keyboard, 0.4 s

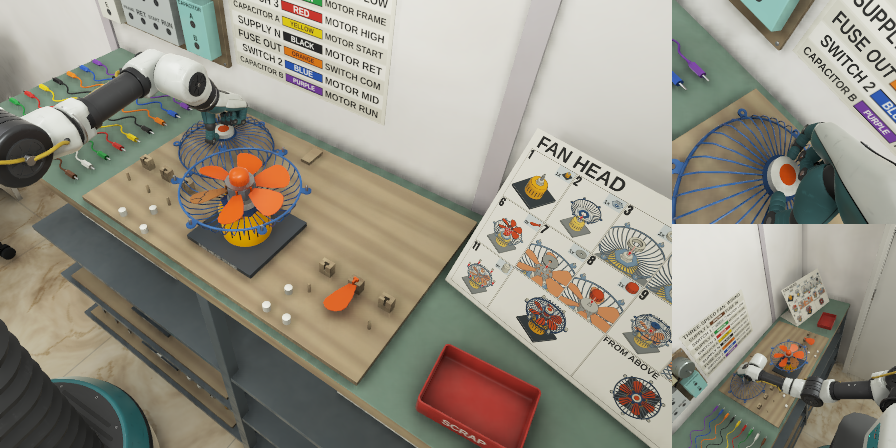R -235 680 917, 0 100 0, 44 0 90, 25, tips 17 20 107, 17 75 108, 6 45 63, -10 42 56, -22 42 51. Base. Camera 731, 1 72 69, 100 -1 0

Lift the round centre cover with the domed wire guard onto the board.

> z5 thumb -1 -2 0 index 0 2 0 middle 0 0 4 ring 0 -2 2 little 0 -1 1
